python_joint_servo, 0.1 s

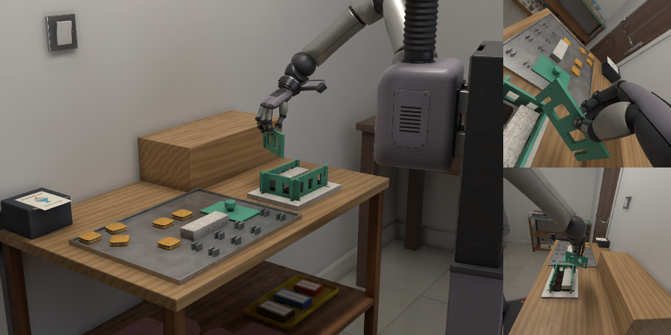R joints 156 40 -10 106 20 -39 -103, 457 -242 971, 4 10 -99, 52 85 11, 0, tips 14 34 103, 18 49 105, 5 46 103, -10 59 103. Torso joints 766. Base. Camera -174 1415 1421, 37 -88 -30, -92 -38 -1
arm.servo_j([2.720, 0.702, -0.174, 1.852, 0.348, -0.682, -1.800])
arm.gripper.move(0.000)
arm.move_thumb(0.014, 0.034, 0.103)
arm.move_index(0.018, 0.049, 0.105)
arm.move_middle(0.005, 0.046, 0.103)
arm.move_ring(-0.010, 0.059, 0.103)
torso.move(0.766)
base.move(0.000, 0.000, 0.000)

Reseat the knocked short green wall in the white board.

arm.servo_j([2.881, 0.721, -0.351, 1.968, 0.394, -0.544, -1.746])
arm.move_thumb(0.014, 0.056, 0.092)
arm.move_index(0.017, 0.039, 0.101)
arm.move_middle(0.004, 0.036, 0.098)
